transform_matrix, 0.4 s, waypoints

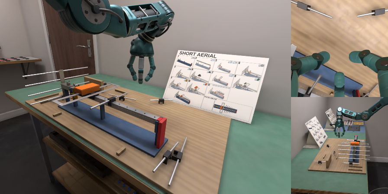R 578 -24 161, 0 0 -100, 7 -100 0, 38, tips 0 -27 153, 24 14 153, -23 13 152. Base. Camera 105 -361 315, 77 51 -38, 56 -82 5
matrix: 0.998 0.070 -0.002 0.578 0.070 -0.998 0.005 -0.024 -0.001 -0.005 -1.000 0.161; gripper: 0.038; thumb: 0.000 -0.027 0.153; index: 0.024 0.014 0.153; middle: -0.023 0.013 0.152
base: 0.000 0.000 0.000

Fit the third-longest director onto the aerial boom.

matrix: 0.998 0.070 -0.001 0.576 0.070 -0.998 0.005 -0.024 0.000 -0.005 -1.000 0.161; gripper: 0.037; thumb: 0.000 -0.028 0.152; middle: -0.023 0.014 0.152
base: 0.042 0.000 0.000
